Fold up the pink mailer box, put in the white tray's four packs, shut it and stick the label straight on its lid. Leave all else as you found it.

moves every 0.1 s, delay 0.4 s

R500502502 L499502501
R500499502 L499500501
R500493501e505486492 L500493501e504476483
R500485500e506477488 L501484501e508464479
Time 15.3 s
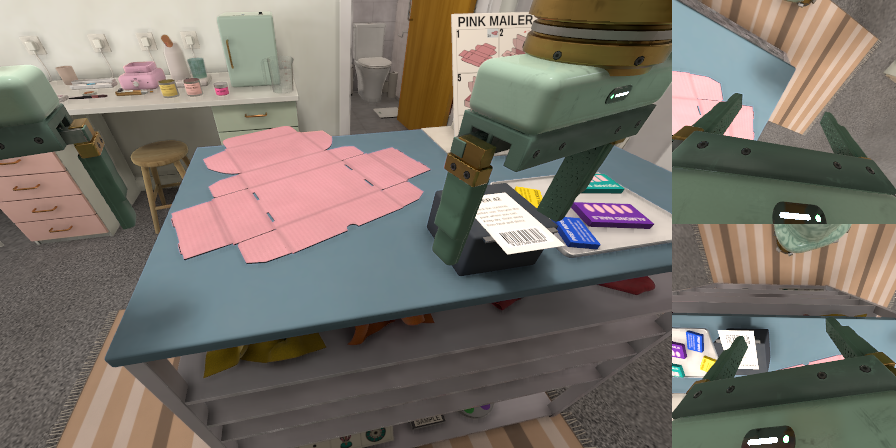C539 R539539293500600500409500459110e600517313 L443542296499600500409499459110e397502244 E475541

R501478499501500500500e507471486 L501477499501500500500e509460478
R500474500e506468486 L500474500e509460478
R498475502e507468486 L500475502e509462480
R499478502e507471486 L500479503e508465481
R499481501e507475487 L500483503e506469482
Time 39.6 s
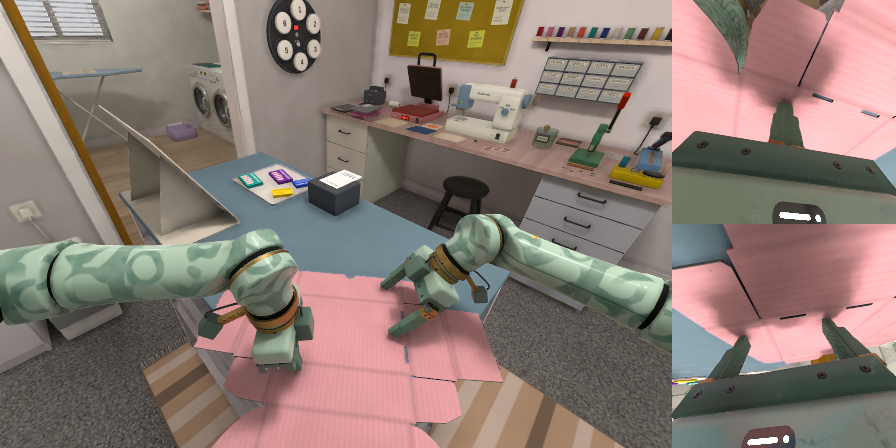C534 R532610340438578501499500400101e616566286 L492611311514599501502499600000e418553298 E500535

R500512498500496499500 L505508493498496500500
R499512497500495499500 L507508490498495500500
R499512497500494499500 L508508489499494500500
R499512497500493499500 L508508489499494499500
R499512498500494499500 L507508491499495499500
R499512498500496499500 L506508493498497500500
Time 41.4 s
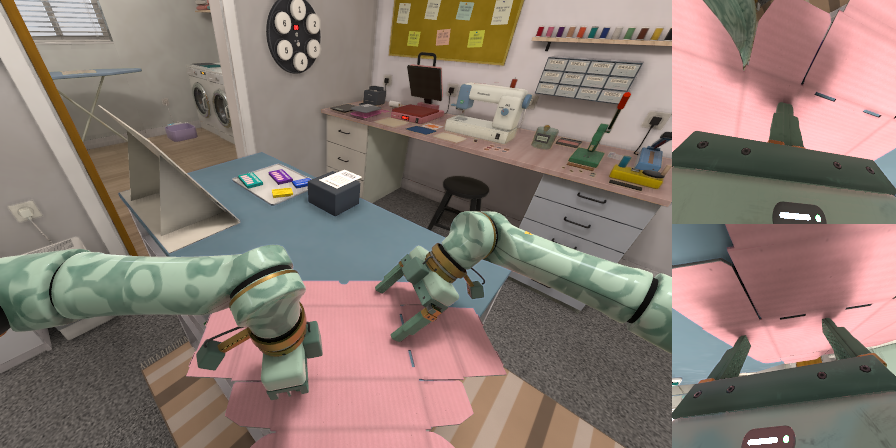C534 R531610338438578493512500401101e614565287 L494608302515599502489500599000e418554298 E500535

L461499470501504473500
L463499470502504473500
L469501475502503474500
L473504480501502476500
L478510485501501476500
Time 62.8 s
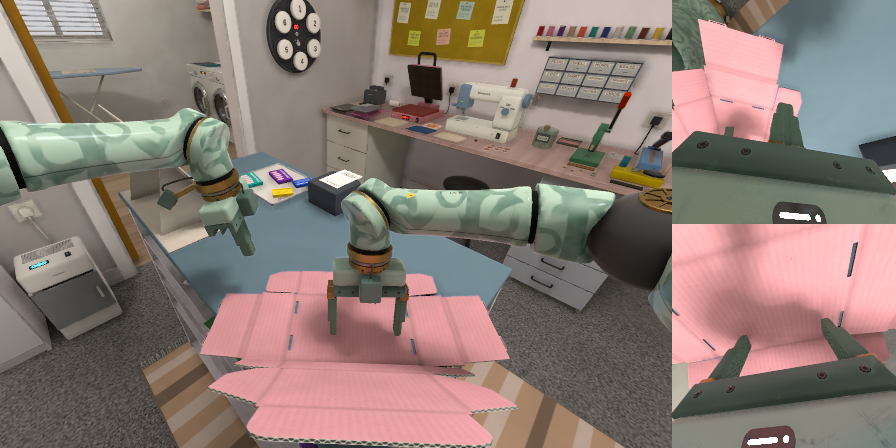C534 R518608322500597474600500499099e585542303 L467588353518598499502500600000e421525297 E500535

R501502480
R501502485500500500500
R501502503505500499500
R501501522510500499500
R501501534514500499500
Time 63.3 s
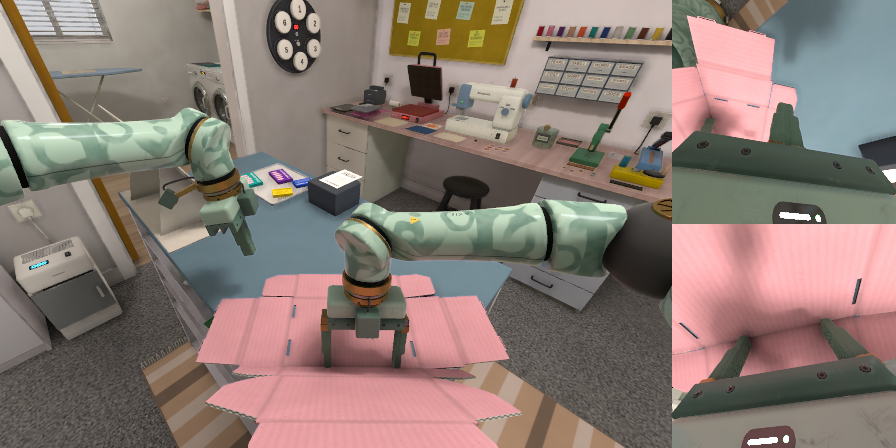C534 R517609309499597475600500498099e589543302 L467588353518598500502500600000e421525297 E500535

R501502537516500499500
R501505528512499499500
R501510515507499499500
R501514506
R501514503
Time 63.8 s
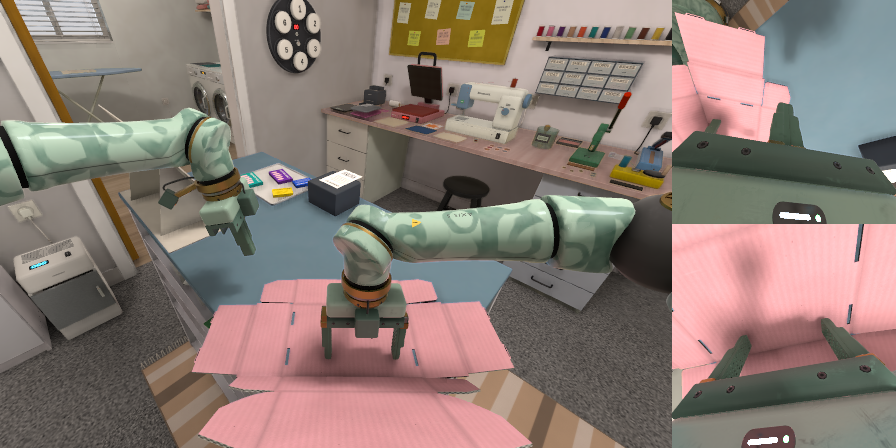C534 R517609319501600494600498498099e588540302 L467588353518598500502500600000e421525297 E500535

R502514502
R502514502
hold
hold
hold
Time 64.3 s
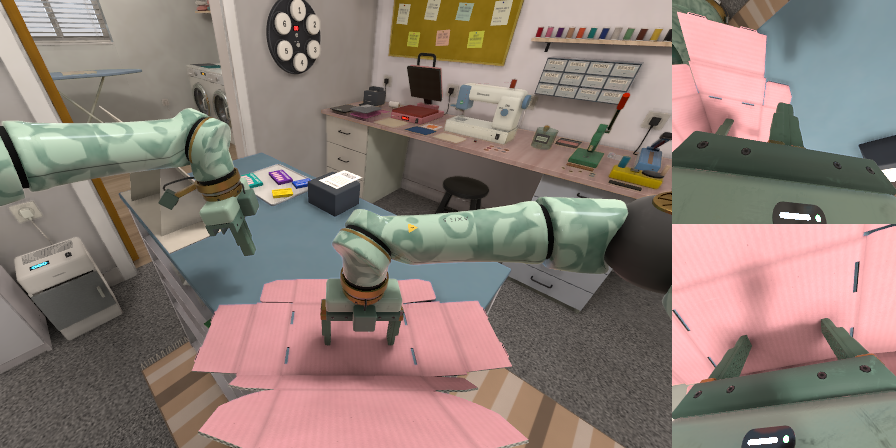C534 R517612324500600501600500499098e588542303 L467588354518598500502500600000e420526298 E500535

hold
L499503505
L498503506
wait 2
L502504505
L509508508500500502500
L519514513500500504500
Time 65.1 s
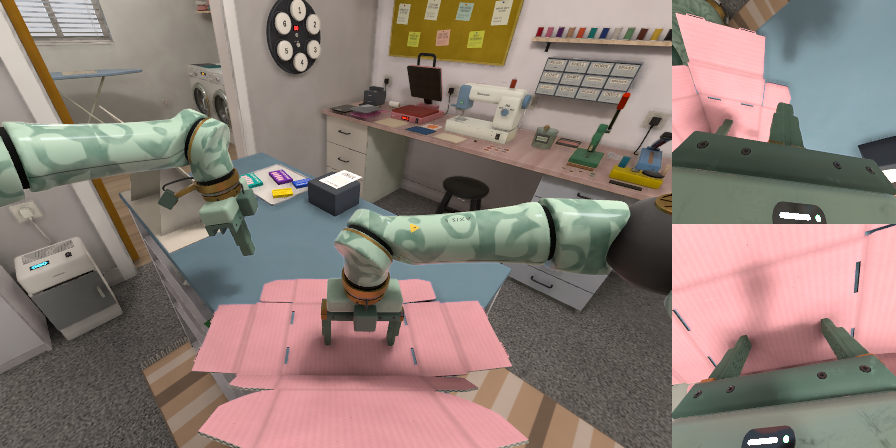C534 R517612324500600500600500499098e588542303 L466588354518598500502500600000e420526298 E500535

L530520518499500506500
L538525522499500508500
L542528524500500509500
L539528525501499508500
L529529521501499506500
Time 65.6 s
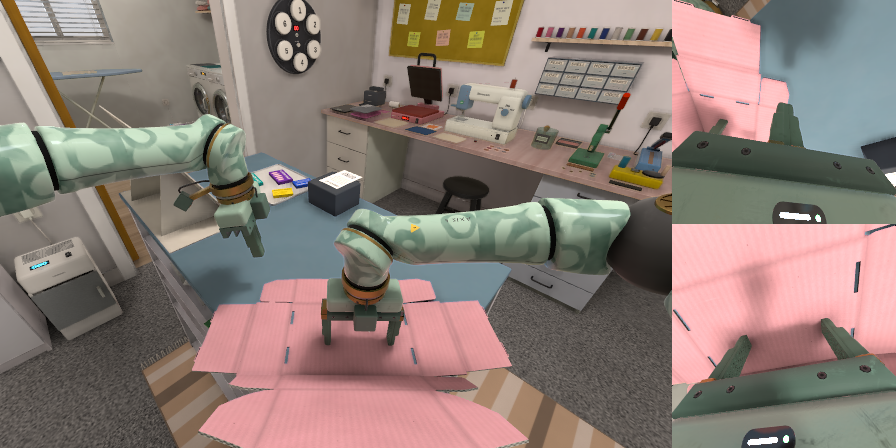C534 R517612324500600500600500499098e588542303 L474593357513599499502500600000e430528302 E500535

L519530516501500504500
L509527513
L503521511500500501500
L501516509
L501513508
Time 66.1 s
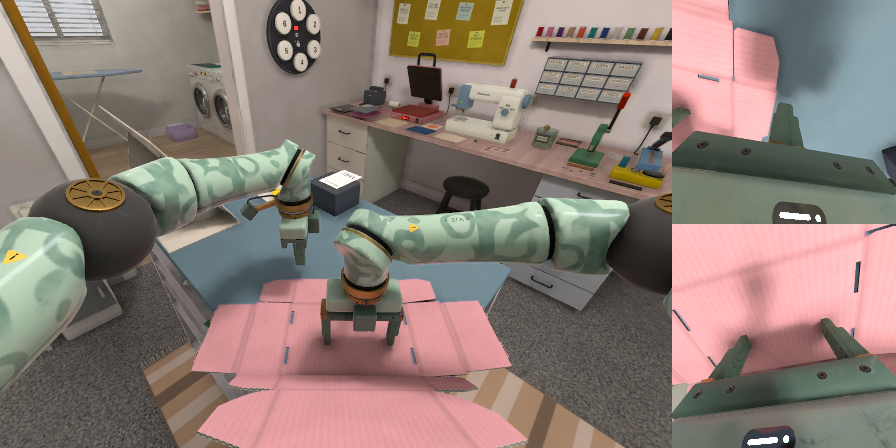C534 R516612324500600500600500499098e588542303 L491606364501600500502500600000e459541305 E500535

L501509509
hold
L502504509
hold
hold
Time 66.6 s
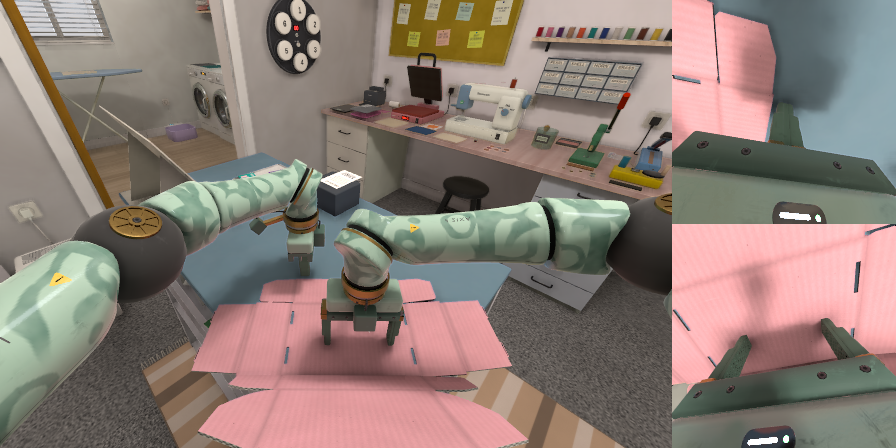C534 R517612324500600501600500499098e588542303 L492612364501600501502499600000e462545305 E500535

hold
L502504508
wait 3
L502506508
L502507508
hold
hold
L501505503
L501503499
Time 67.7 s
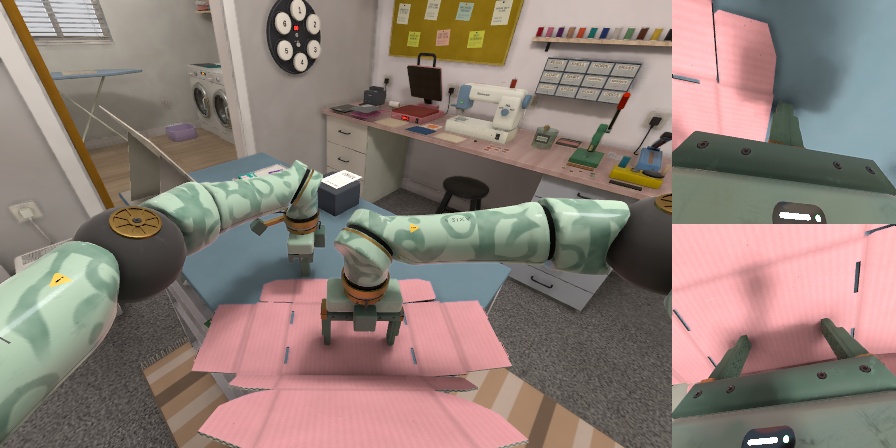C534 R517612324500600501600500499098e588542303 L492612364501600501502499600000e461545305 E500535

L501503498
L502503501
L502502502
L502500502
L502498502
L503495501
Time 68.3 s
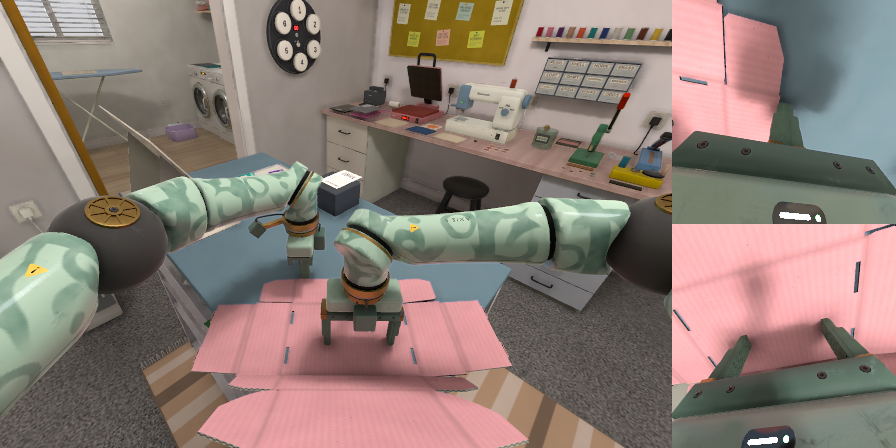C534 R517611323500600500600500499098e588542303 L492612362500600502502498600000e457543305 E500535

L503492500
L503491499
L503491498
L503490497
L503490495
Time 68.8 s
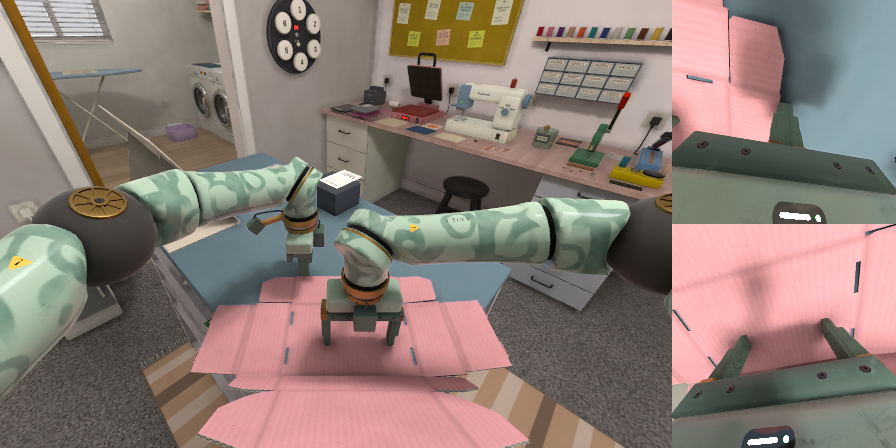C534 R517611323500600500600500499098e588542303 L492608361500600502502498600000e455539305 E500535

L503491493
L503492491
L503493489497500499500
L503495488497500498500
L503497487497500496500
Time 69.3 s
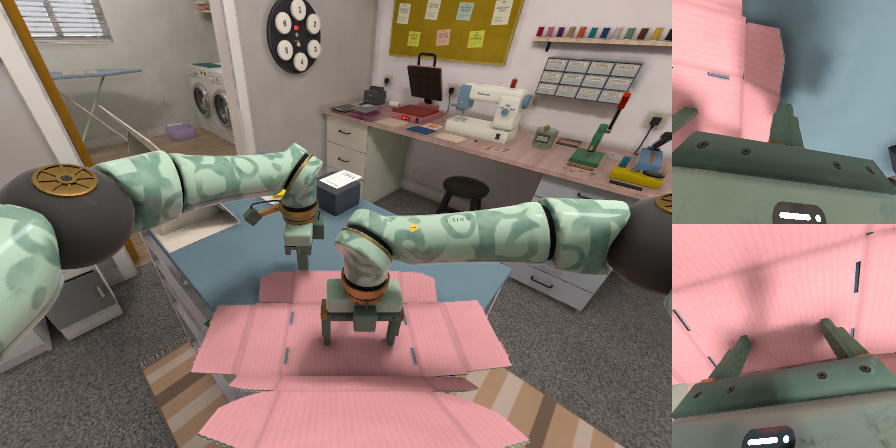C534 R517612323500600500600500499098e588542303 L491602358500600502502498600000e451534305 E500535

L503500487498500493500
L503504486498500491500
L503507483498500489500
L502509481498501487500
L501509480498501487500
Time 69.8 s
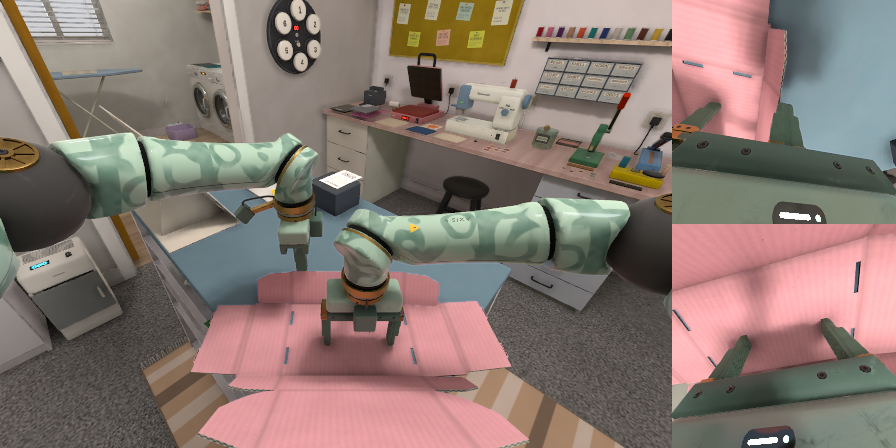C534 R517612324500600500600500499098e588542303 L491597351506600502501498600000e442529304 E500535

L501511479498500488500e449507483
L501514480498500493500
L501517483
R501502502500500499500 L502499509500500501500
hold
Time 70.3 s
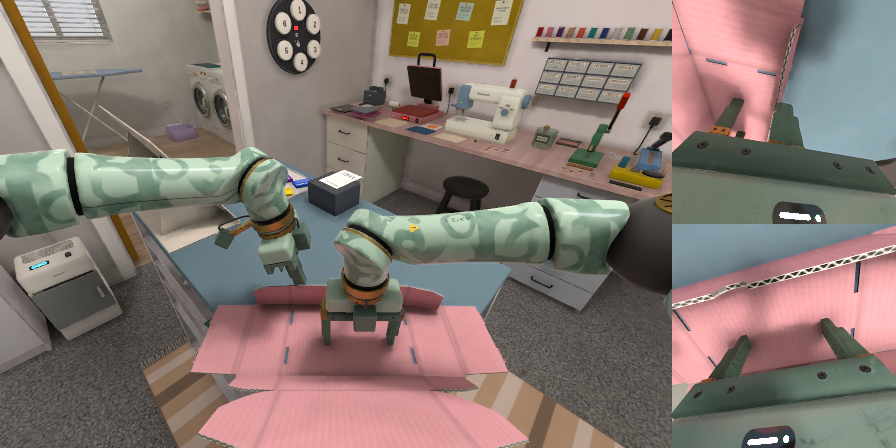C534 R517611324500600500600500499098e588541303 L492598341528596501502498600000e424532301 E500535

hold
hold
hold
hold
hold
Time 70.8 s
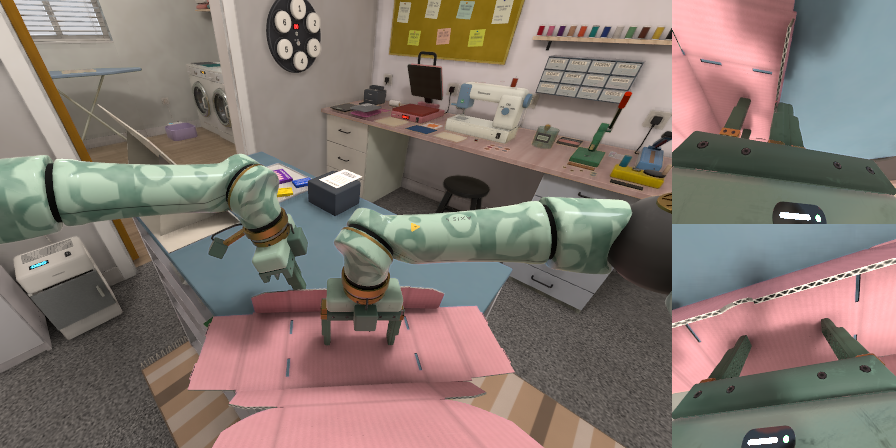C534 R516611323500600500600500500099e588541302 L492598339529596501502499600000e423532299 E500535

R502505502500498499500
R502508502500495498500 L501503504500499500500
R502510501 L498503513499496500500
R502513500499498498500 L495504523498494500500
L495506528
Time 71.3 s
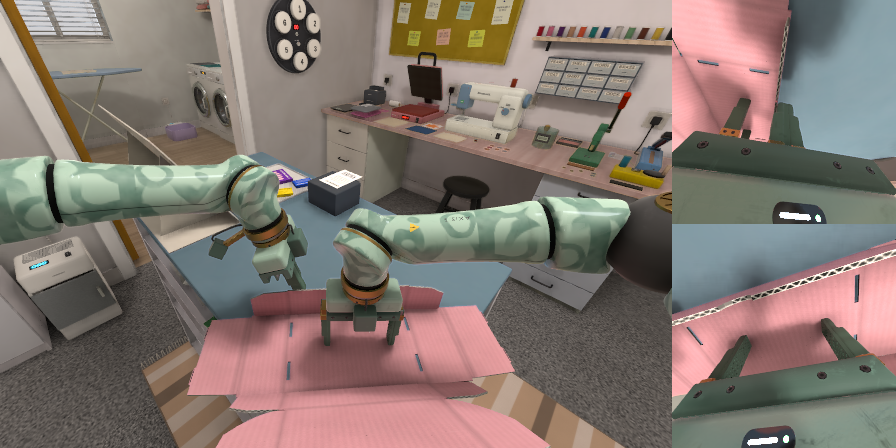C534 R517611323500600501600500501099e588541302 L492598339529596501502499600000e423532300 E500535

R502513500 L497507527
R502513502 L499506519500499500500
R501513504 L499504513
R500513508 L498503511
R500513511 L498503513
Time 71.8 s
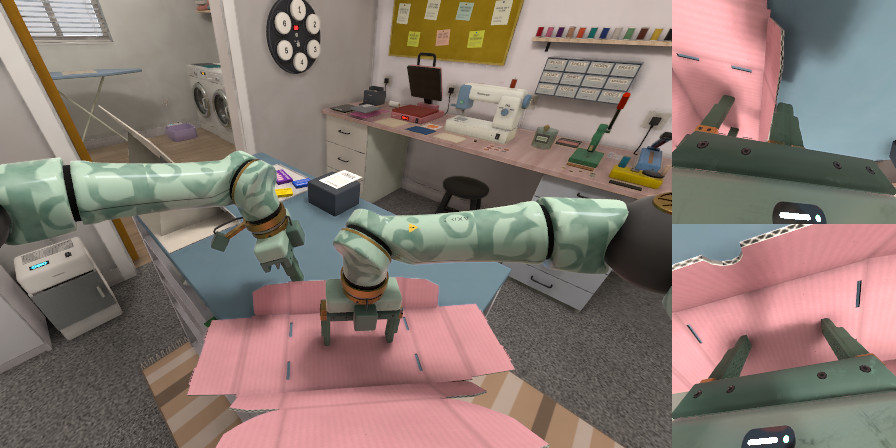C534 R516612324500600501600500504099e588541303 L490600348529596501496500600000e427534302 E500535

R500513511 L499503512
R501513509 L499503510
hold
L500504506
R503513504
